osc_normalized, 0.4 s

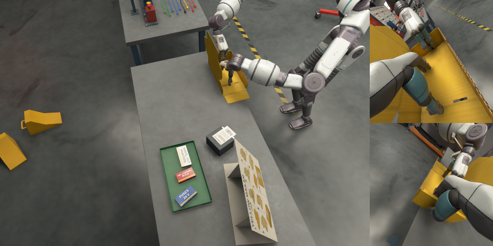R 741 -127 833, 5 1 -100, -3 100 1, 4, tips 22 45 151, 29 68 154, 6 70 151. L 780 57 820, 13 1 -99, -18 98 -2, 119, tips 23 13 151, 30 -130 153, 6 -130 155. Base. Camera 1248 1320 2149, -7 -58 -81, -97 22 -8

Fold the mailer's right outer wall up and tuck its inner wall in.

[0.000, 0.000, 0.000, 0.000, 0.000, 0.000, 1.00, 0.000, 0.012, -0.005, -0.002, -0.013, -0.004, 0.000, -0.019, -0.009, 0.000, 0.000, 0.000, 0.000, 0.000, 0.000, -0.79, 0.000, 0.000, 0.000, 0.000, 0.000, 0.000, 0.000, 0.000, 0.000, 0.000, 0.000, 0.000]
